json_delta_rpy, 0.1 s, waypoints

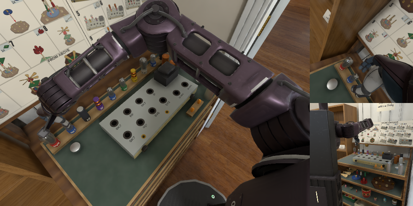R 617 -146 163, 0 0 -100, 100 -6 0, 45, tips 13 11 105, 20 68 105, 5 68 105, -8 34 56, -18 33 50. Base. Camera 255 -15 614, 17 -54 -83, -96 -29 -1

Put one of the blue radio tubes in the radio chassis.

{"arm": {"position": {"x": 32.1, "y": -17.9, "z": -27.9}, "rotation": {"roll": 0.1, "pitch": -0.1, "yaw": -0.5}, "grip": 0.56, "thumb": {"thumb_x": 0.1, "thumb_y": 0.1, "thumb_z": 0.0}, "index": {"index_x": 0.0, "index_y": -0.4, "index_z": 0.0}, "middle": {"middle_x": 0.0, "middle_y": 0.2, "middle_z": 0.0}, "ring": {"ring_x": -0.8, "ring_y": 0.1, "ring_z": 0.1}, "little": {"little_x": 0.4, "little_y": 0.0, "little_z": -0.8}}, "base": {"forward": -0.1, "left": 0.0, "turn_left": 0.0}}
